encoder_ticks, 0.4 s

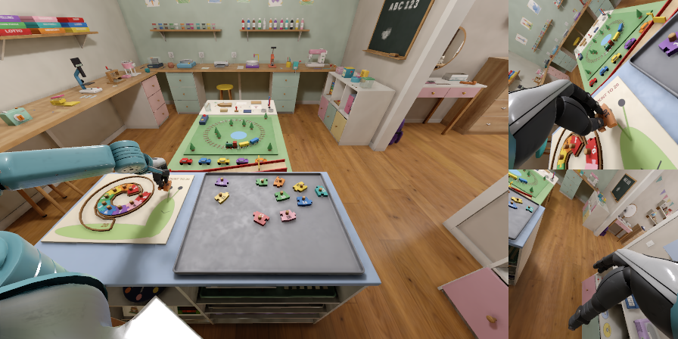R joints 87 122 -43 121 111 -78 8, 311 -481 352, 0 0 -100, 100 0 0, 96, tips 15 -12 123, 21 106 124, 4 106 125. L joints 97 101 -105 116 42 -58 66, 401 569 76, -7 12 -99, -81 -58 -1, 3, tips 15 -36 124, 25 -56 126, 7 -53 126. Torso joints 227. Base. Head 29 41. Camera 176 42 529, 66 37 -65, 49 -87 0
3043,3435,1556,3429,3314,1162,2137,96,15,-12,123,21,106,124,4,106,125,3149,3199,853,3365,2528,1386,2803,3,15,-36,124,25,-56,126,7,-53,126,227,0,0,2048,2383,2511

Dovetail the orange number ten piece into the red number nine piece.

3043,3435,1554,3430,3314,1163,2137,96,15,-12,123,21,106,124,4,106,125,3118,3213,858,3242,2543,1417,2814,0,15,-41,123,23,-51,124,6,-51,124,227,0,0,2048,2383,2511
